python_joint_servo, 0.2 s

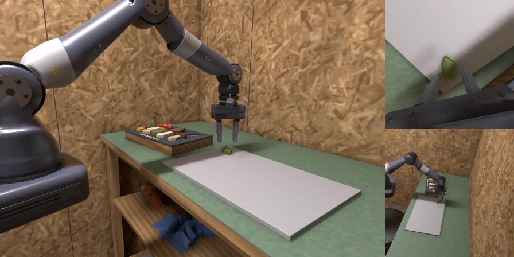R joints 17 61 54 0 65 -69, 633 -171 66, 0 0 -100, -79 61 0, 46. Torso joints 499. Camera -89 -609 286, 75 62 -22, 64 -77 0
arm.servo_j([0.290, 1.062, 0.940, 0.001, 1.134, -1.204])
arm.gripper.move(0.046)
torso.move(0.499)

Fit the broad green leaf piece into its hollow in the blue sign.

arm.servo_j([0.290, 1.086, 0.938, 0.001, 1.113, -1.204])
